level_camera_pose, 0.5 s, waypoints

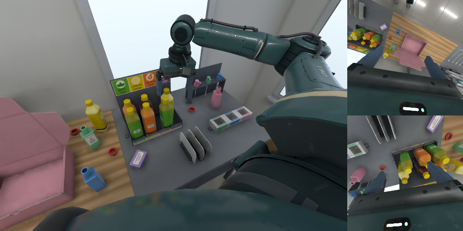R 2 325 456, -12 99 8, -91 -8 -42, 110. L -326 -40 132, 0 100 0, -81 0 -59, 110. Base. Head -36 46. Camera 625, 0 72 70, 100 0 0
R500581364488599508409492458110 L419490283500600500419500441110 B500500500 E500500

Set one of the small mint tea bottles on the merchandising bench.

R495581365491598518410500456110 L418490283
